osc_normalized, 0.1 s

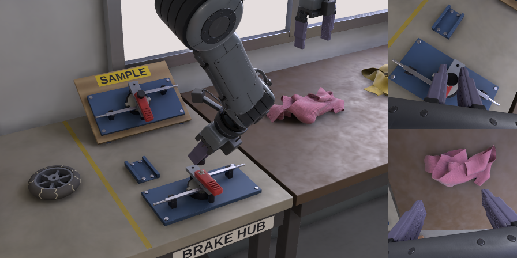R 552 -25 237, 0 0 -100, 28 -96 0, 94. L 325 396 105, 51 29 -81, 49 -87 0, 21. Base. Camera -606 781 759, 80 -32 -50, -37 -93 0

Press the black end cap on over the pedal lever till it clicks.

[0.000, 0.000, 0.000, 0.000, 0.000, 0.000, -1.00, -0.004, -0.002, -0.024, 0.000, 0.000, 0.000, 1.00, 0.000, 0.000, 0.000]
